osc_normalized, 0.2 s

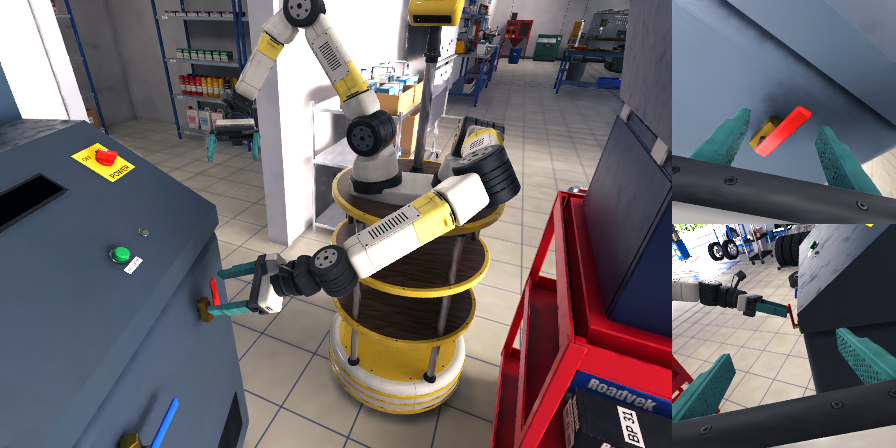R 306 -513 1065, 89 32 -34, 33 -94 -2, 110. L 667 -382 900, 2 -93 -37, -91 -17 39, 71. Camera 1187 -23 1405, -85 -19 -50, -22 98 1

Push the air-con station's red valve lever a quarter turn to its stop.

[-0.008, 0.001, 0.001, 0.000, 0.000, -0.001, -1.00, -0.002, 0.230, 0.066, 0.037, -0.222, -0.067, -1.00]
